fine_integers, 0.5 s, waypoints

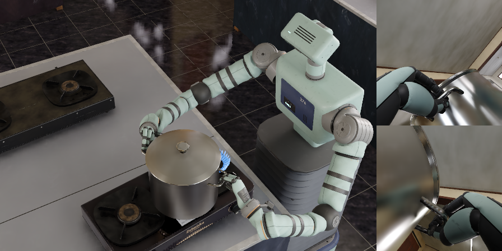R 698 -79 308, 60 78 -14, 9 11 99, 0, tips 15 34 104, 17 40 103, 7 43 105. L 546 163 304, 24 -92 -32, -9 31 -95, 0, tips 14 -38 103, 17 -43 103, 4 -34 102. Camera 1173 994 1524, -37 -62 -69, -86 50 1
69802,-7857,30802,6787,19902,17220,0,1457,3357,10356,1737,3984,10291,718,4313,10472,54552,16250,30424,-3193,24231,-17343,0,1355,-3829,10286,1700,-4349,10308,415,-3363,10171

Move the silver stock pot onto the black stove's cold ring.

72870,-7556,31141,8936,18047,15590,16,1842,6265,8752,1612,2598,9476,431,3292,9855,64914,20224,30791,-2846,24221,-17561,0,1611,-6348,8885,1656,-2973,9579,417,-2788,9711
